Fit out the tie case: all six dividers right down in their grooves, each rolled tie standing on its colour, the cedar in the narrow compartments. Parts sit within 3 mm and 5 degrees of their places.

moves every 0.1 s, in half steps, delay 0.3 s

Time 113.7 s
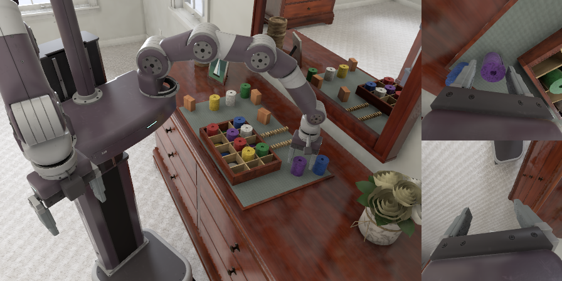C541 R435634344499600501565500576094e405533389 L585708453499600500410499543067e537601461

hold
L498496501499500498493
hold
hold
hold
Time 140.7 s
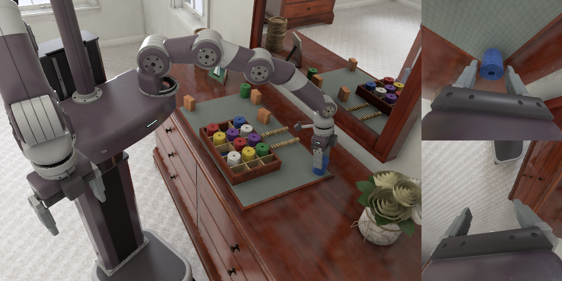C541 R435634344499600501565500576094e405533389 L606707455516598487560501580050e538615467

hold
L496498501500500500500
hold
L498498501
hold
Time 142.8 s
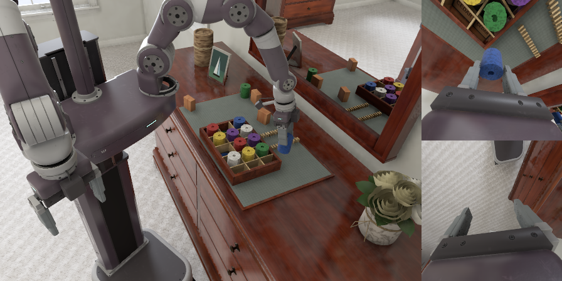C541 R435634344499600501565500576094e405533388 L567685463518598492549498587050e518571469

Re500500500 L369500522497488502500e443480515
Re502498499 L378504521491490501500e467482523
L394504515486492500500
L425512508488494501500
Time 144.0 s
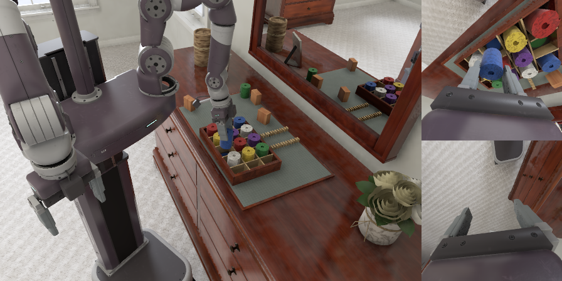C541 R435634344499600501565500576094e405533388 L517688471519598492535501594050e503562476

L501500502
L501500502
hold
hold
hold
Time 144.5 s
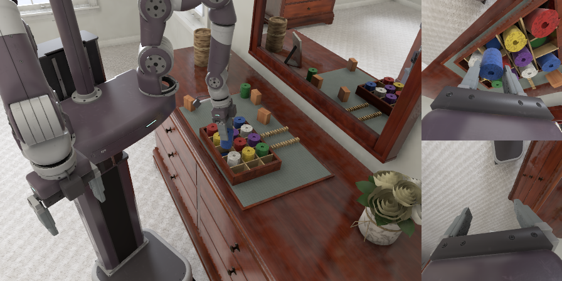C541 R435634344499600501565500576094e405533388 L517688471519598492535501594050e503562476

L497514499
L497530499
L497546499
L500556500499500498500
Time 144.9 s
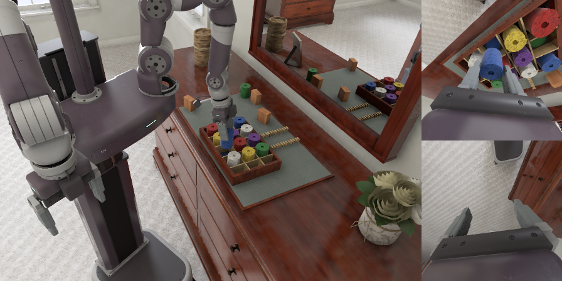C541 R435634344499600501565500576094e405533388 L518688471519598492535501594050e503562476

L498556501
L498548501
L498532501
L497516499
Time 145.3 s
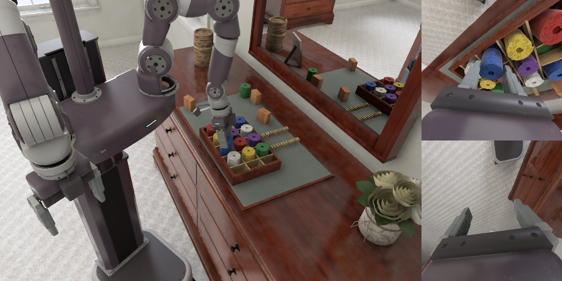C541 R435634344499600501565500576094e405533388 L518699471519598492535501594050e508571476

L497504499
L497502499500500500510
L497502499500500500506
L500500500
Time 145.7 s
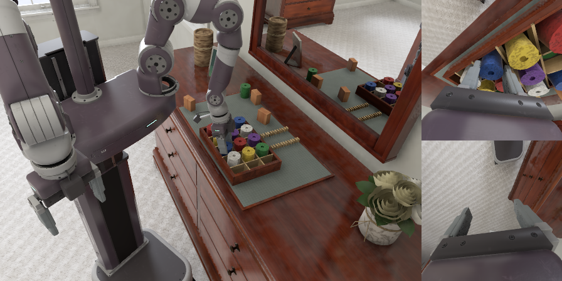C541 R435634344499600501565500576094e405533388 L518705471519598492535501594050e512579477

hold
hold
hold
L497498499500500500489
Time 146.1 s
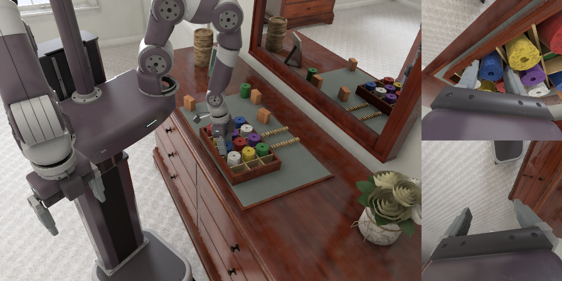C541 R435634344499600501565500576094e405533388 L518705471519598492535501594056e512580477

hold
hold
hold
L498498501500500500493
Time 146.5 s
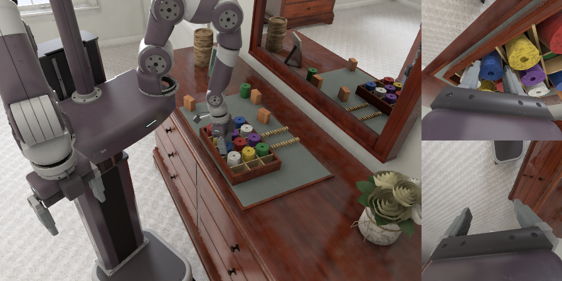C541 R435634344499600501565500576094e405533388 L517705471519598492535501594050e512579477

L498496501
hold
L497500499
L496504501
hold
L498500501500500500510
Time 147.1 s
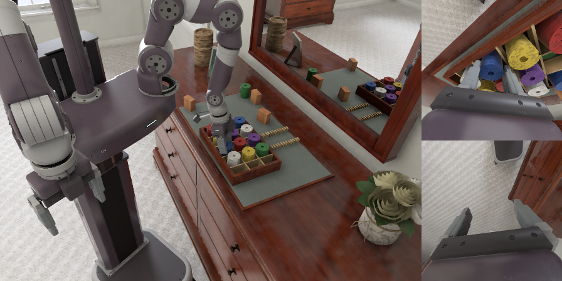C541 R435634344499600501565500576094e405533388 L517705471519598492535501594050e511579477

L498500501500500500506
hold
hold
hold
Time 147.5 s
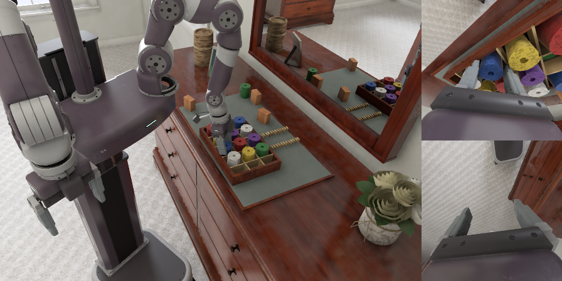C541 R435634344499600501565500576094e405533388 L517705471519598492535501594060e512580477

hold
L500456500
L501420509503498501500
L511430551512494504500
L519464598520488508500
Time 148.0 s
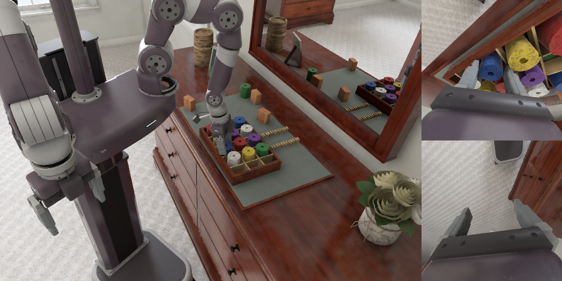C541 R435634344499600501565500576094e405533388 L517705471519598492535501594056e512580477

L528486624518486509500
L532496631511486509503
L534500634507488507500
Re500502500 L532500634503488505506e488518571
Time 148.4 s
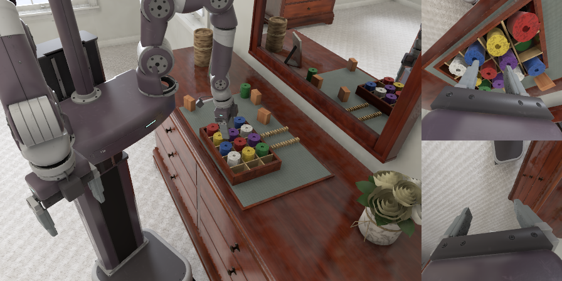C541 R434634343499600501565500576094e405533388 L520693484516599502530493595056e504567481

Re502502499 L529498633499488503500e483524567
L527496634497488499503
L529496633495488496500
L531498629493490493500
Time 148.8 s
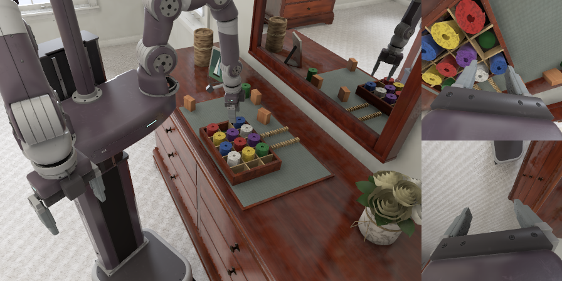C541 R435634344499600501565500576094e405533388 L528693510511599506522492597063e503569494

L533500628489490488500
L536498626489490484500
L534498627494490487500
L534496630498490494500
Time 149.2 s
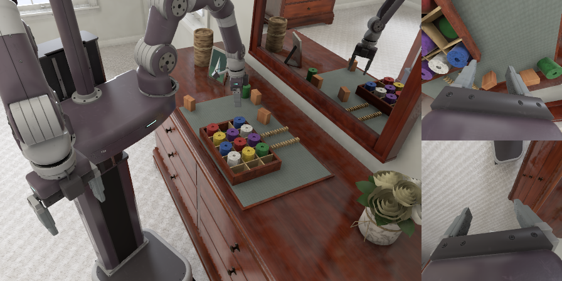C541 R435634344499600501565500576094e405533388 L535693537514599500515497599066e500576509

L533498628502488499500
L532500624502488499500
L526510604502490499500
L519520577503492498500
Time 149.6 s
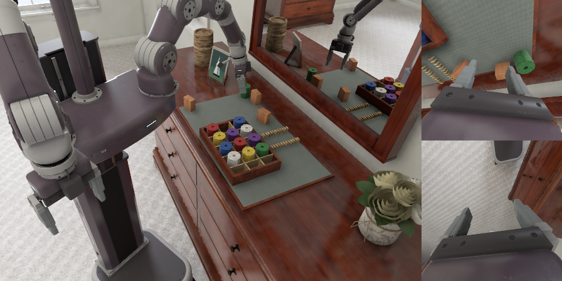C541 R435634344499600501565500576094e405533388 L542693563520598496508502600066e499587524

L510528546
L505528521e505540514
L501518504e505518507
Le504504502
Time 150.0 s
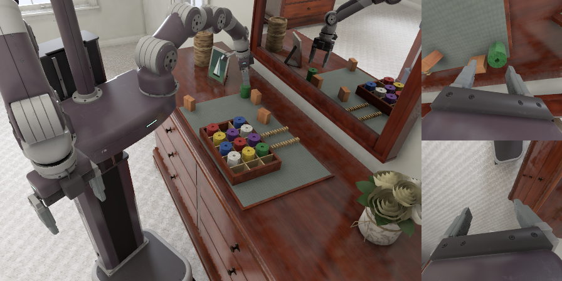C541 R435634344499600501565500576094e405533388 L548696583521598498502502600066e501604534

hold
hold
hold
hold
